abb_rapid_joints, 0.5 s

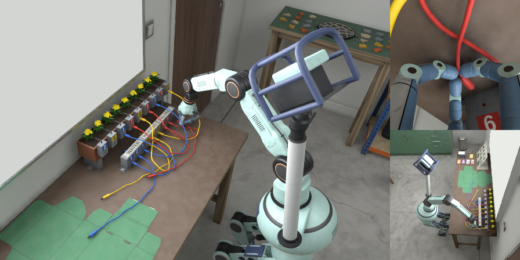R joints 24 40 75 9 49 -63, 555 -240 4, 10 0 -100, 83 56 8, 6, tips 0 -4 134, 11 9 134, -12 8 132. Torso joints 137. Base. Camera -55 1090 1228, 29 -70 -65, -89 -44 8
MoveAbsJ [23.6,40.3,75.5,9.3,48.6,-62.7], vmax, fine, tool0;
g_MoveTo 5.9;
Set_thumb [0.0,-4.1,133.8];
Set_index [11.4,8.8,133.7];
Set_middle [-12.2,7.5,132.3];
Set_torso [136.9];
Set_base [0.0,0.0,0.0];

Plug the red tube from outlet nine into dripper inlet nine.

g_MoveTo 21.0;
Set_thumb [0.0,18.2,112.0];
Set_index [-17.6,-10.4,101.9];
Set_middle [15.6,-9.3,103.6];
Set_base [0.1,0.0,0.0];
